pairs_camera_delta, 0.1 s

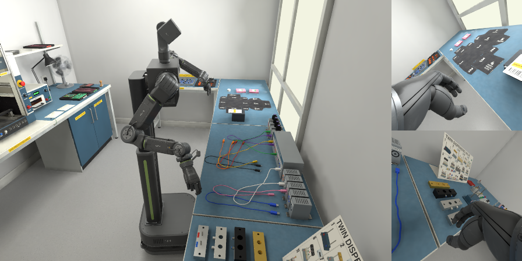R 3 278 1109, 12 89 44, 37 37 -85, 25, tips 12 20 105, 20 58 105, 5 58 105, -8 33 55, -18 32 50. L 112 -314 2034, 10 89 44, -25 45 -86, 26, tips 13 -20 104, 20 -59 106, 5 -59 105, -8 -34 56, -18 -33 50. Base. Camera 1698, -1 -89 -46

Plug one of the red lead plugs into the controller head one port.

R: position x=+0 y=+1 z=-1 rotation rx=+0.2 ry=+0.0 rz=+0.0 grip=-1 thumb thumb_x=+0 thumb_y=+0 thumb_z=+0 index index_x=+0 index_y=+1 index_z=+1 middle middle_x=+0 middle_y=+0 middle_z=+0 little little_x=+0 little_y=+0 little_z=-1 | L: position x=+0 y=+0 z=-2 rotation rx=+0.2 ry=-0.1 rz=+0.1 grip=+1 thumb thumb_x=+0 thumb_y=+0 thumb_z=+0 ring ring_x=+0 ring_y=+0 ring_z=+0 little little_x=+0 little_y=+0 little_z=+0 | base forward=-6 left=+14 turn_left=+2.3
